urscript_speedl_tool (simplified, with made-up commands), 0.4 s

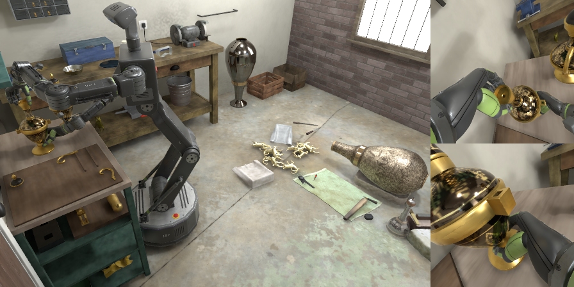R -965 945 1343, -49 46 -74, -83 0 55, 34, tips 16 19 124, 25 68 125, 8 68 124, -10 43 56, -22 42 51. L -962 690 1342, 0 100 0, 93 0 -37, 46, tips 17 -17 124, 20 -78 125, 4 -78 126, -13 -71 122, -28 -86 110. Base. Camera 1785, 0 58 82, 100 0 0

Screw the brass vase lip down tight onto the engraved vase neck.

right: speedl(in_tool([0.000, 0.000, 0.000, 0.00, 0.00, 0.00]), a=5)
right: rq_move(205)
right: set_thumb([0.000, 0.000, 0.000])
right: set_index([0.000, 0.000, 0.000])
right: set_middle([0.000, 0.000, 0.000])
right: set_ring([0.000, 0.000, 0.000])
right: set_little([0.000, 0.000, 0.000])
left: speedl(in_tool([-0.002, 0.003, 0.000, -0.01, -0.01, 1.62]), a=5)
left: rq_move(173)
left: set_thumb([-0.003, 0.001, 0.000])
left: set_index([0.000, 0.000, 0.000])
left: set_middle([0.000, 0.000, 0.000])
left: set_ring([0.002, 0.013, -0.005])
left: set_little([0.000, 0.000, 0.000])
set_base([0.000, 0.000, 0.000])
